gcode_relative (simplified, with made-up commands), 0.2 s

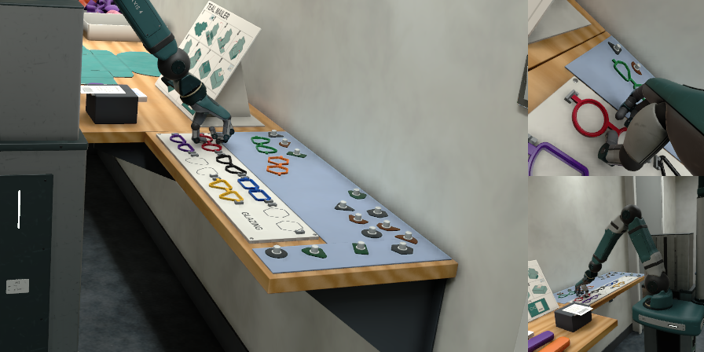R 83 -480 1, 2 0 -100, -2 -100 0, 11, tips 17 28 106, 17 66 108, 6 43 73. Base. Camera -1857 198 653, 87 -37 -33, -36 -93 11

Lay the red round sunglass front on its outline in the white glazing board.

G91 G1 X-1.4 Y-0.8 Z10.0 A0.0 B0.0 C-0.2 S9.6
M100 (thumb) 0.0 -1.0 0.5
M100 (index) -0.5 1.0 0.5
M100 (middle) 0.0 0.1 1.0
